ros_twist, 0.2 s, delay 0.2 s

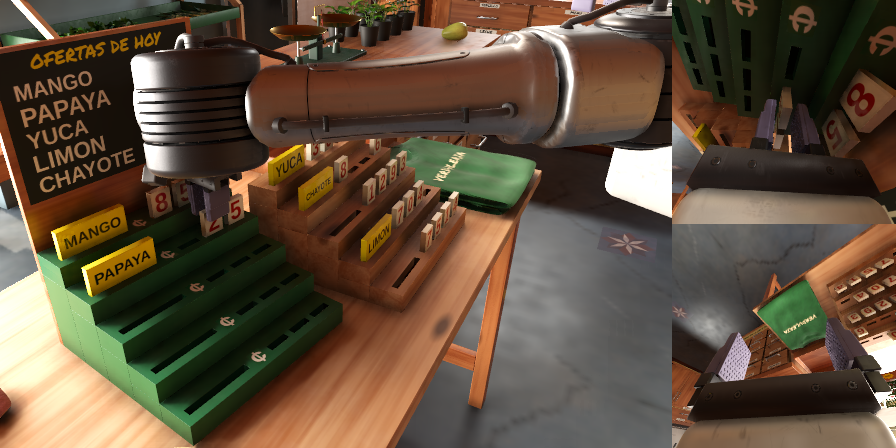R 359 -269 428, 0 0 -100, 0 100 0, 94. L 530 423 174, 1 -1 -100, 97 25 1, 22. Camera -179 747 573, 68 -54 -49, -62 -78 1

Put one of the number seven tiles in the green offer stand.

right_twist: {linear: {x: 0.000, y: 0.000, z: 0.000}, angular: {x: 0.00, y: 0.00, z: 0.00}}
right_gripper: {position: 0.094}
left_twist: {linear: {x: -0.085, y: -0.156, z: 0.099}, angular: {x: 0.00, y: -0.01, z: 0.16}}
left_gripper: {position: 0.022}
